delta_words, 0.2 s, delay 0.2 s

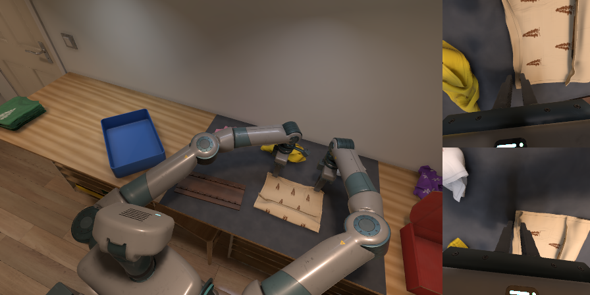R 462 887 582, 0 100 0, -40 0 -92, 20. L 287 888 657, -1 100 0, -40 0 -92, 20. Base. Camera 1820, 3 74 67, 100 -3 0

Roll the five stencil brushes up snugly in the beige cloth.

R right 1 up 14 away 2 tipaway 0 L right 1 up 15 away 1 tipaway 0 B500500500
